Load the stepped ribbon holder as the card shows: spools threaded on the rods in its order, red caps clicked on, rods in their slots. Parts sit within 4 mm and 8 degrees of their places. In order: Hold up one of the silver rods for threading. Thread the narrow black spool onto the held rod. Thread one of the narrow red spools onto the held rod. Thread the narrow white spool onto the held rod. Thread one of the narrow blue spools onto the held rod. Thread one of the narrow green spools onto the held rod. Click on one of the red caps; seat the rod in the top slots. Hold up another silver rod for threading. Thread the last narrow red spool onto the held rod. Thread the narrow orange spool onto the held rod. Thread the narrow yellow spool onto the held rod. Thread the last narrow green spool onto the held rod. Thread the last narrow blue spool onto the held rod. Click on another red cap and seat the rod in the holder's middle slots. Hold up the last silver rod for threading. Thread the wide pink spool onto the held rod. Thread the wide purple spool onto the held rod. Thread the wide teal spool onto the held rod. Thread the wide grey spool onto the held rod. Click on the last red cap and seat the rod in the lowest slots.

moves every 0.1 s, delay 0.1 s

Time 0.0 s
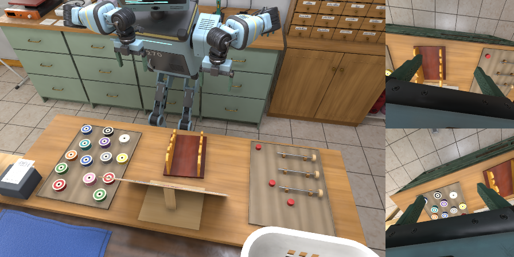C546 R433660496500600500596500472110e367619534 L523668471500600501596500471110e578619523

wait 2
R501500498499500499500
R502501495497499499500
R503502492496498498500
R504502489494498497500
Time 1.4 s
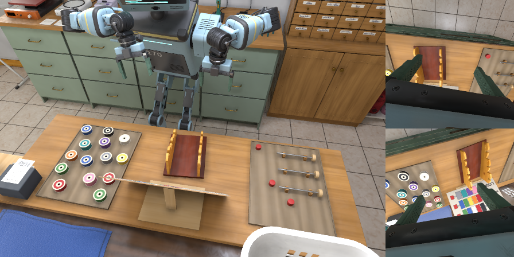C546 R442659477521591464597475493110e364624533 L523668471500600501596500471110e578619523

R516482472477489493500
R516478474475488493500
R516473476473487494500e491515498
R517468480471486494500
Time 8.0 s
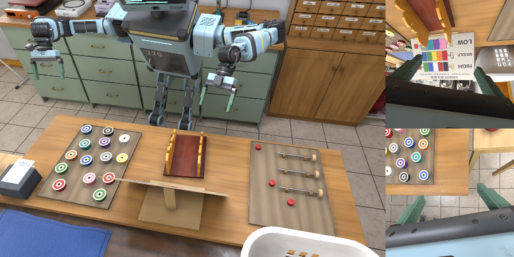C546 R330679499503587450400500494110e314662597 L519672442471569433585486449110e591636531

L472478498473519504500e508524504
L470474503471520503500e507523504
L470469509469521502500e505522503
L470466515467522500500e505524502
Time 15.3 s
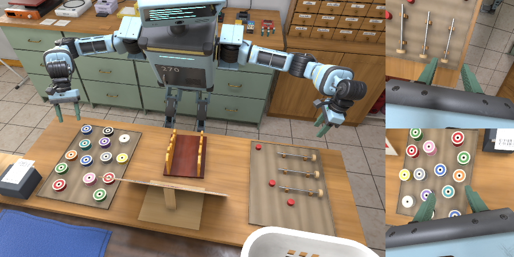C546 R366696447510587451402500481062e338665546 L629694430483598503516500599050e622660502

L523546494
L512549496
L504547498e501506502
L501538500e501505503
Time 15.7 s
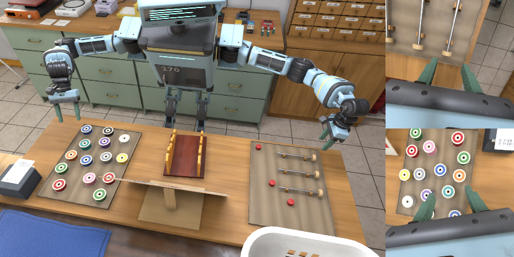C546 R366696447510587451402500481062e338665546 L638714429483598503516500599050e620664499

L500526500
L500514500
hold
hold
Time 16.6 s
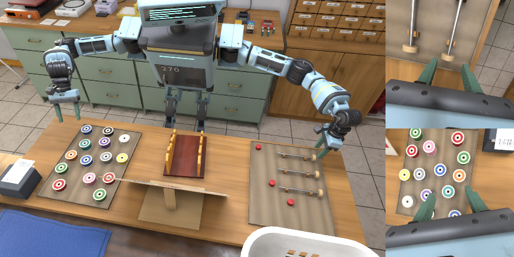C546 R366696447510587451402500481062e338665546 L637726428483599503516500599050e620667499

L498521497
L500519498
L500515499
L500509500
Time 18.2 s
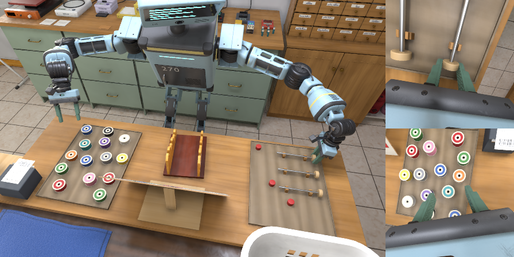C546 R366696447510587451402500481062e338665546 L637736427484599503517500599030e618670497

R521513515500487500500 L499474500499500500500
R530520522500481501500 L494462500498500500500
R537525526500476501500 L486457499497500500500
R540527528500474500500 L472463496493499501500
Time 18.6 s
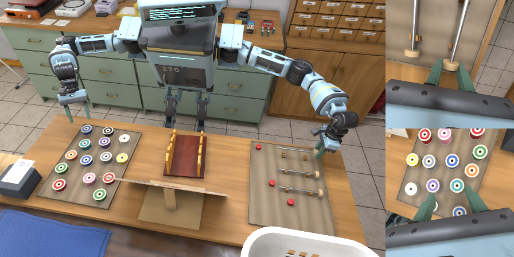C546 R376702454519587454408499460062e338664550 L635724427485599501517502599030e620667499

R539528528500475499500 L458475495490498502500
R532533523500480500500 L450484494488498502500
R522537516500485500500 L447488494487498502500
R511533508 L446490493487499502500
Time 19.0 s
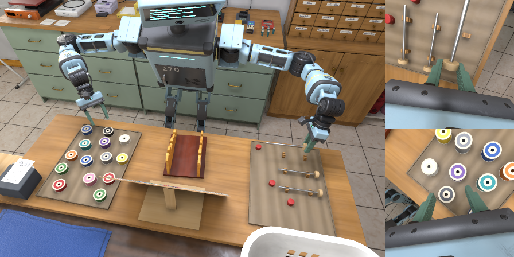C546 R391716465533587463426499432062e337665554 L617713424484598485514517597030e624662509

R503525503501497500500 L446489493487499502500
R501513501 L447490493487498502500
R500504500500500500500 L447490493487498502500
L448489493487499502500
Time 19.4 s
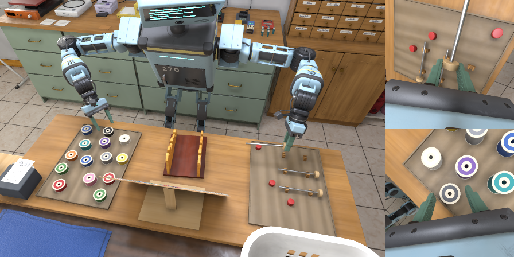C546 R393725466535587465430500428062e338667554 L593709421483592466511536593030e626660514

L448488494487499502500
L447489494486498502500
R500500500 L447489493487498502500
L448488494487499502500e492506478
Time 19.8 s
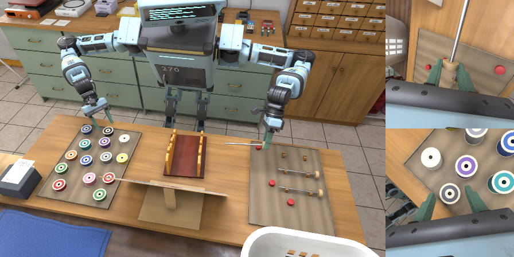C546 R393725466535587465430500429062e338667554 L570704418483583447508554584030e625661511

L448488494487499502500e490509476
L447488494487498501500e487511470
L447489494487498501500e483514466
L448487494486498502500
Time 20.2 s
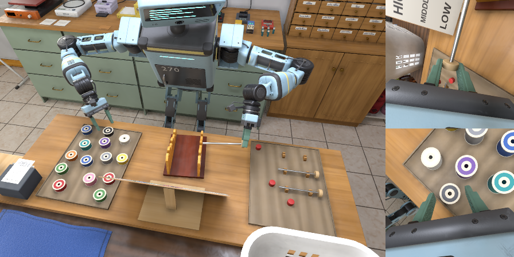C546 R393725467535587465430500429062e338667554 L547699415483571432505570572030e620666500

L448488495487498502500
L448488495487498501500
L448488495487498501500
L450488495487499501500
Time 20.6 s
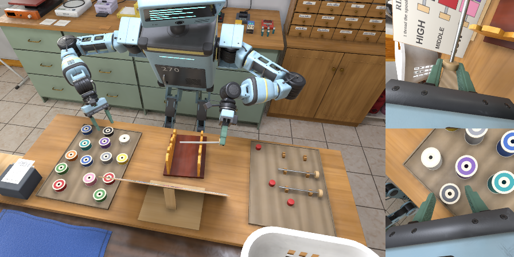C546 R393725466535587465430500429062e338668554 L525694413484556419502583556030e608673483

L454489495488499501500
L464491497491499501500e467507477
L475494498494499501500e478497484
L488496499e490495492
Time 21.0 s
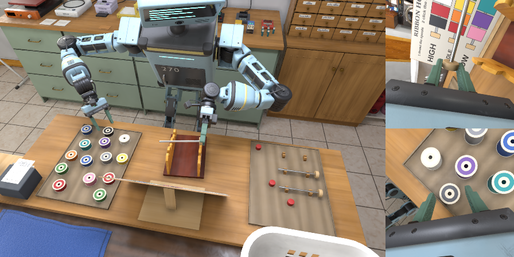C546 R393725466535587465430500429062e338667554 L507689411485542411500590543030e592680469

L497499500499500500500e497498498
hold
hold
hold
hold
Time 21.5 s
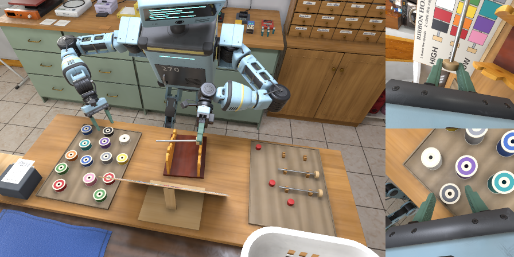C546 R393725466535587465430500429062e338667554 L505689411485541410500591541030e589678467

R503510499 L500500500
R505521499
R503524499500499500500
R501520500
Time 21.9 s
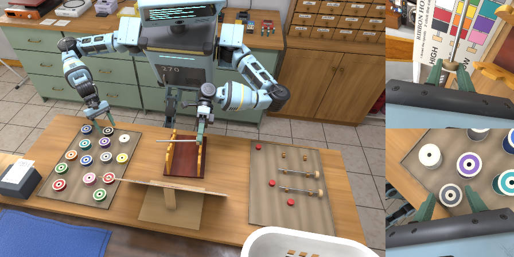C546 R395730466536587465430500429062e338669553 L505689411485541410500591541030e589678467

R500512501
hold
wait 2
R500500500500500500460
R500500500500500500460
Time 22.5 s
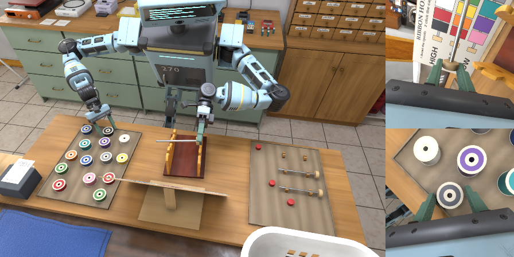C546 R395735466536587465430500428062e338671552 L505689411485541410500591541030e589678467

R500500500500500500460
hold
hold
R500500500500500500460
R500500500500500500490
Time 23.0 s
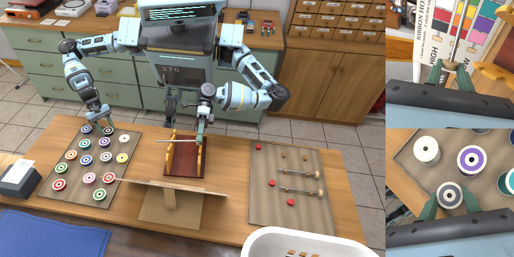C546 R394735466536587465430500428049e338671552 L505689411485541410500591541030e589678467

R500500500500500500490
R500500500500500500490
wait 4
R501487499
R503474498501502498500
R510469495506506493500
R519471490511511487500e501501482
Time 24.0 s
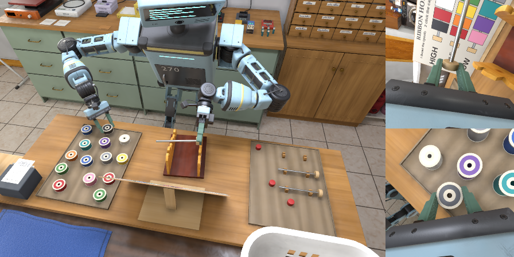C546 R395728466537586466429503430049e338670552 L505689411485541410500591541030e589678467

R525477486514514482500
R528483484516516480500
R529487483517517479500
R529487483517518479500
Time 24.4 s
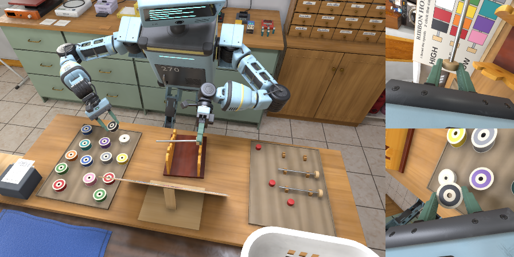C546 R407718460553581475421537451049e339672543 L505689410485541410500591541030e589678467

R529486483517518479500
R529486482516517479500
R528485481516517479500
R528486481516518479500
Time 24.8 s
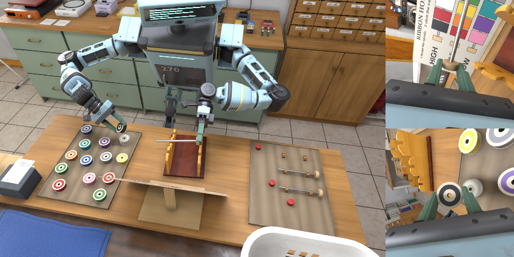C546 R419712452570568479429569486049e343677533 L505689411485541410500591541030e589678467

R528486482517518479500
R528485482517517479500e507507486
R527485481516517479500e507506486
R526485480516518479500 L498500500
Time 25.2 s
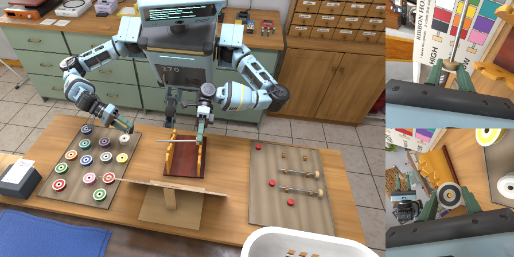C546 R432705444583550475455586523049e346681526 L505689411485541410500591541030e589678467

R526485481516517479500 L490500500e492496494
R524486482515516481500 L482499500e484492489
R518490485512513485500 L480499500e482493488
R513492489509509489500 L482500500e484495490
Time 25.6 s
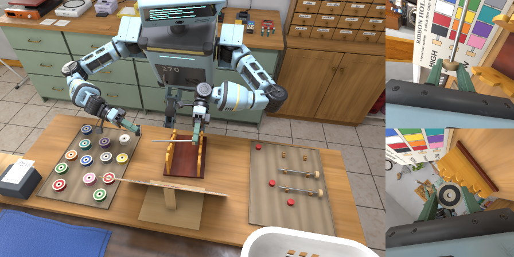C546 R443699436587533464490585552049e349684520 L500689410485541410500591541030e585677464

R507495495505505494500 L490500500
hold
hold
hold
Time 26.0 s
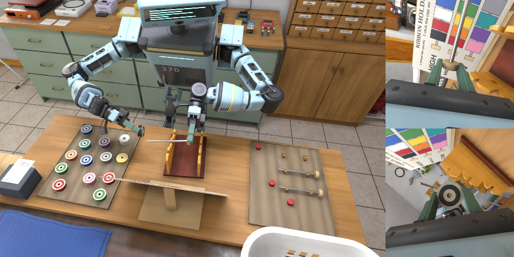C546 R445698434587529460499582558049e351685518 L496689410485541410500591541030e581676462

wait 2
R500490492
R500478484
R500468478
R500464476
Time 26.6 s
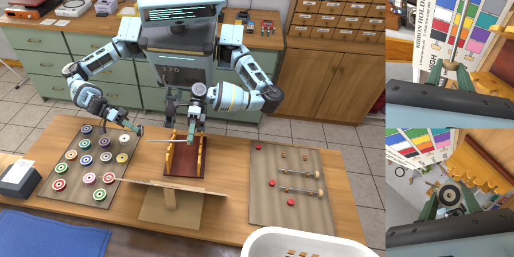C546 R445693431587529460499582557049e352683515 L496689410485541410500591541030e581676462

R500469480
R500478486
R499488492
hold
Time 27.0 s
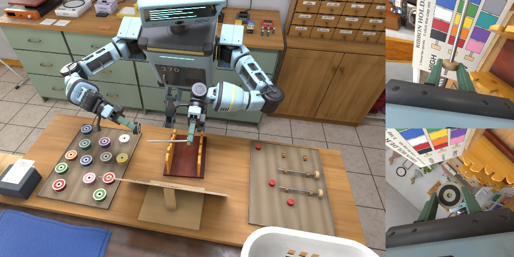C546 R446680422587529460499582558049e355678508 L496689410485541410500591541030e581676462

hold
hold
hold
R500506494 L495500499
R500512487 L490501498e491496495
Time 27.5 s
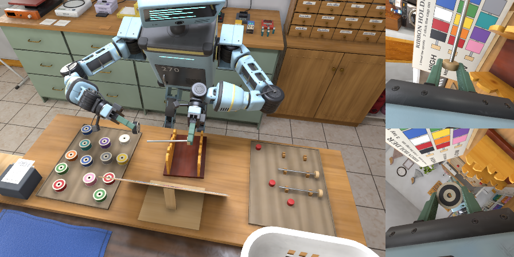C546 R445679422587529460499582557049e355678507 L496689410485541410500591541030e581676462

R500516481 L489502497e490495495
R500517479 L490501498e491496496
R500515483 L494501499
R500510488
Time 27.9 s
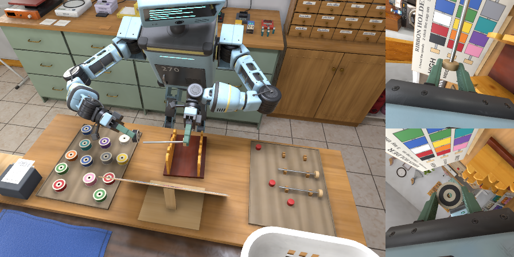C546 R446686414587529460499582557049e360681503 L492689409485541410500591541030e577674460

R500505494
R500502498
hold
hold
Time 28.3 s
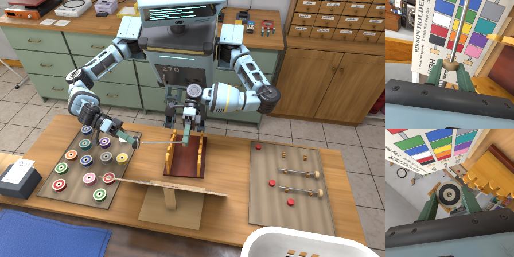C546 R446688411587529460499582557048e362683501 L491690409485541410500591541030e577674460

hold
L499500499
L497500499
L495500499
L495500500
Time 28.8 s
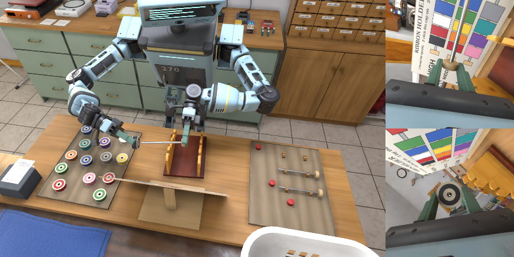C546 R446689411587529460499582557048e362683501 L490690409485541410500591541030e576674459

L495500500
L495500500
L495499500
L495499500e495495497
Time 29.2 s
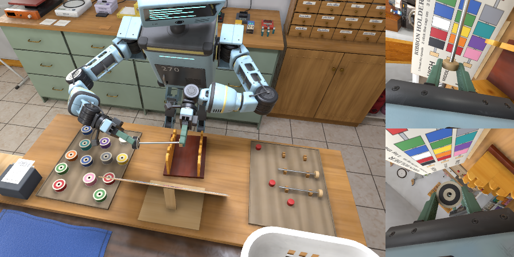C546 R446689411587529460499582557048e362683501 L488690409485541410500591541030e574675458

L494500500
L495500500
L497499500
hold
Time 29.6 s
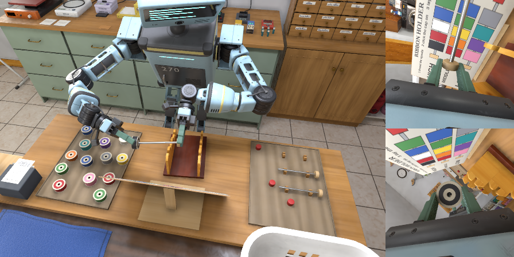C546 R445688411587529460499582557048e362683501 L486690409485541410500591541030e572673457

L500500500
hold
L498500500
L489500500
L478500500e478498494
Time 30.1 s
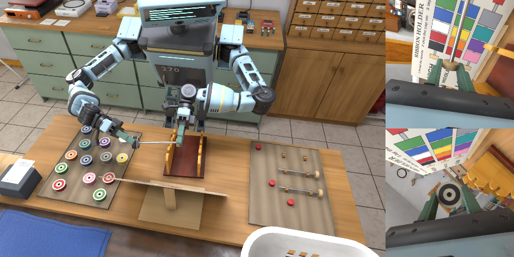C546 R446688411587529460499582557048e362683501 L485690409485541410500591541030e571673457

L469500500e469496492
L464500500e465489491
L462500500e463482492
L464499500e465476494
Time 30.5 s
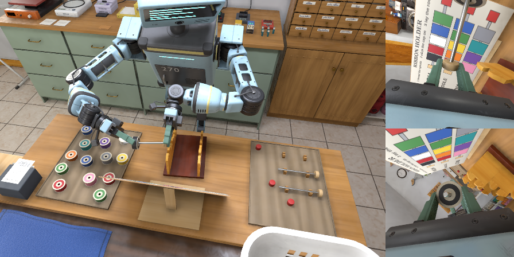C546 R446689411587529460499582557048e362683501 L471690409485541410500591541030e559671454

L470499501e471479497
L479500501e478483499
L489499500e488489500
Le496496500
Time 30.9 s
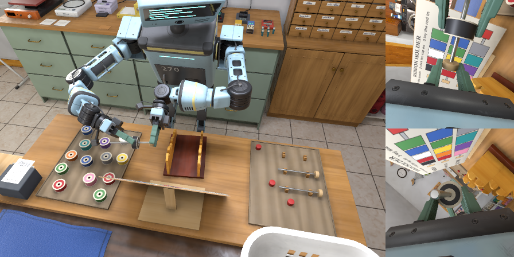C546 R445688411587529460499582557048e362683501 L460690409485541410500591541030e545662452

hold
hold
R500500500500500500513
hold
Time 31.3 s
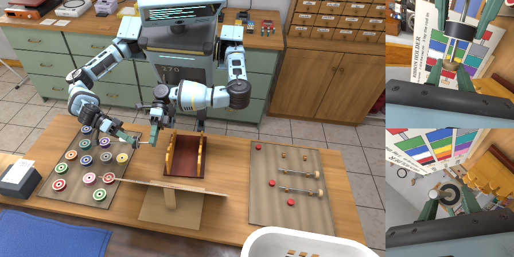C546 R446688411587529460499582557048e362683501 L459690408485541410500591541030e545661452

hold
hold
hold
hold
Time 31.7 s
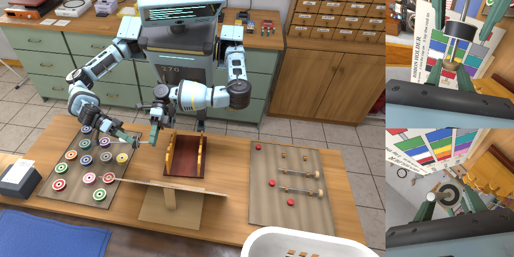C546 R446689411587529460499582557061e362683501 L459690408485541410500591541030e545661452

R490496505 L509500500e508493500
R478494509499500502500 L521500501e520486500
R466498507498498507500 L531499501e530488501
R458503503497496514500 L537500501e538495503
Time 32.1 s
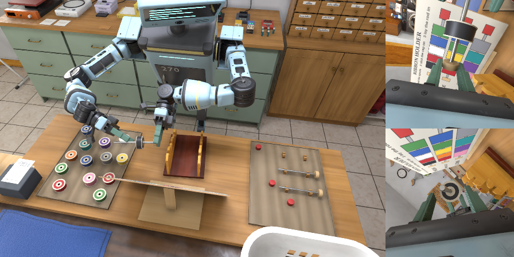C546 R439687413586531460497582557061e359682504 L465690409485541410500591541030e549658452

R453510495495494521500 L540500500e540498506
R453517488493493526500 L540500500500500501500e540499508
R454520485493492528500 L540501500
R453521485493492529500 L540501500
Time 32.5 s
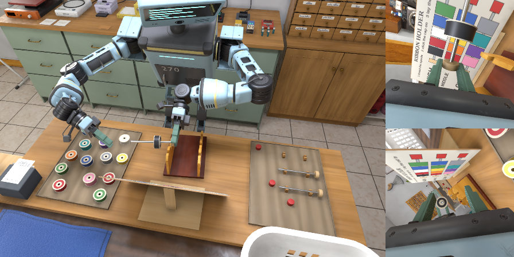C546 R419693410576554463465581547061e357676505 L483690409484541410499591541030e566656455

R453517484493493529500 L539498500
R452519485493493529500 L536500501
R451518484493493529500 L529500501
R451518483493493529500 L520500500e517497510
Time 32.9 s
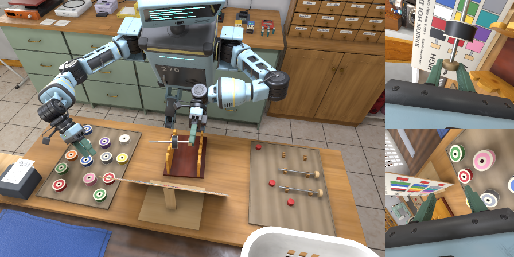C546 R398701403552577463429563532061e360669500 L499690410484541410499591541030e583657461

R451518483492493530500 L510500500
R451517483492492530500
R450516483493492529500
R452517483493493528500
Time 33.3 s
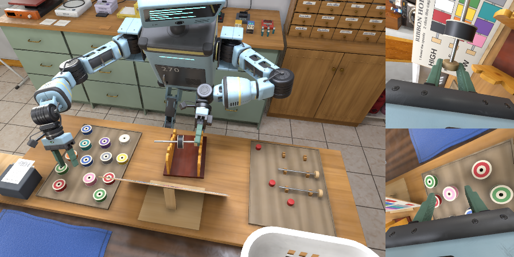C546 R376708395520588457406529516061e363666496 L503690410484541410499591541030e588656464

R462524486493495523500
R473531490495496516500 L500500500
R486531494497498509500
R496524498
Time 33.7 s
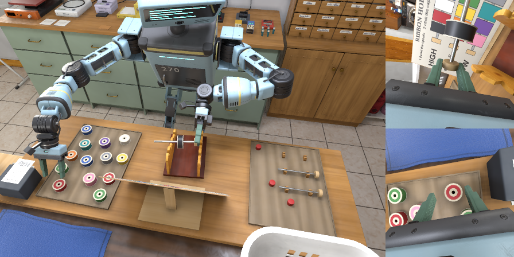C546 R361720390498587451400501507061e365668494 L503690410484541410499591541030e588656464

R500513500
hold
hold
R501511498
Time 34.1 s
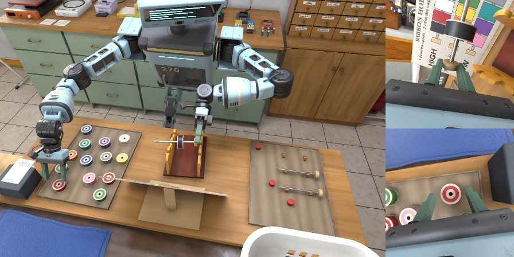C546 R361724389496587450400500508061e366671494 L503690410484541410499591541030e588656464

R501522496
R502525497
R501520499
R500512501
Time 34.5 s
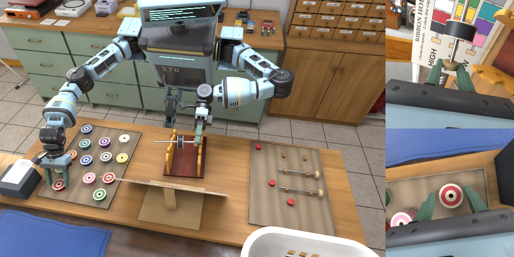C546 R362732388497587450400500508061e368674492 L503690410484541410499591541030e588657464

R500504500
hold
hold
R500500500500500500460
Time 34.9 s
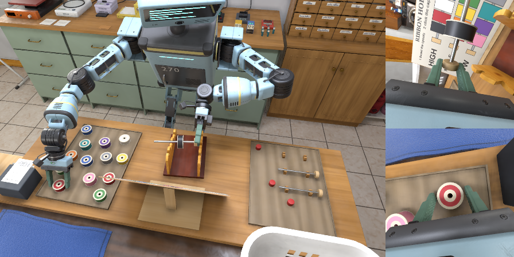C546 R362735388496586450400500508061e369676492 L503690410484541410499591541030e588656464

R500500500500499500460
R500500500500500500460
R500500500500500500490
R500500500500500500490
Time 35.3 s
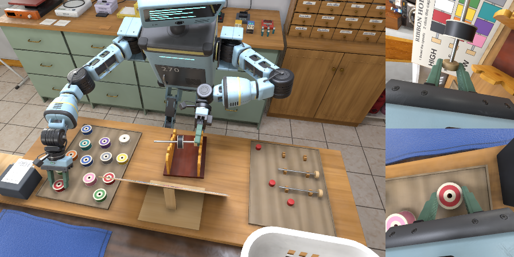C546 R362735388497586450400500507049e369676492 L503690410484541410499591541030e588656464

R500500500500500500490
hold
hold
hold
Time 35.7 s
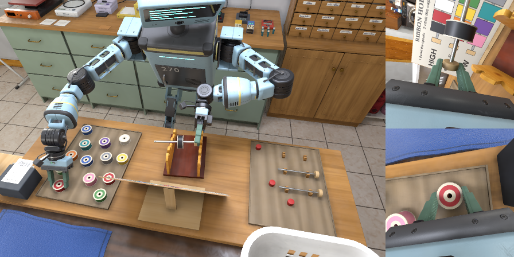C546 R362735388497586450400500507049e369676492 L503690410484541410499591541030e588656464

hold
R500489500
R503477501501500499500
R512468504502502493500
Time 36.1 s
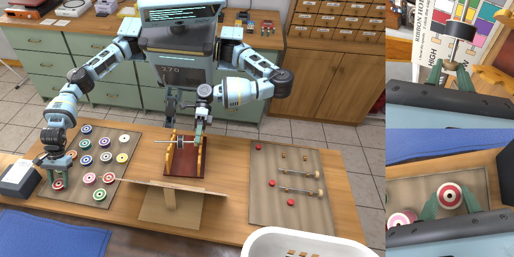C546 R362732388497587450400500507049e369675492 L503690410484541410499591541030e588657464

R524467507504504486500
R537471510505506479500e494487503
R546478513507506474500
R549480514507507472500
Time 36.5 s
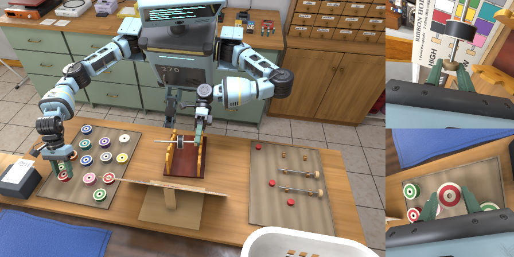C546 R374718392514588455404523515049e366669494 L503690410484541410499591541030e588656464

R550481514507507472500
R550480514507507472500
R550479514508507471500
R550478514508507471500
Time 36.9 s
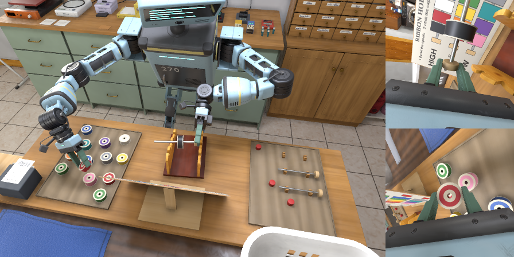C546 R395710399545581462423557529049e363670496 L503690410484541410499591541030e588656464

R549478513507507471500
R548478513507508471500
R548477513507508471500 L498500500
R548476512507507472500 L491499500
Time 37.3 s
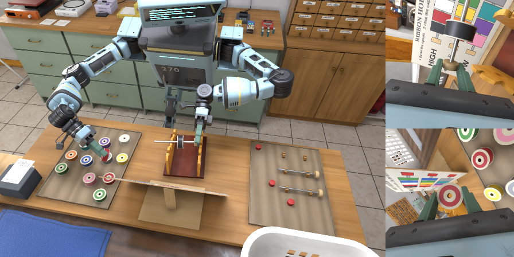C546 R417700405571560464457578545049e361675500 L503690410484541410499591541030e588656464

R547477512507507472500 L482499500
R545480510506506475500 L478499500
R542484508504505481500 L478500500
R534490504502503489500 L481500500
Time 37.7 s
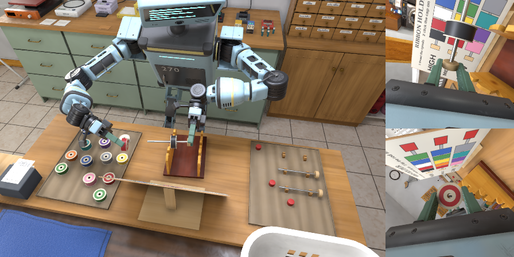C546 R434691410585537461489583555049e361683503 L496690410484541410499591541030e582657460

R525496502 L485500500
R514499501500500499500 L491499500
R504500500
hold
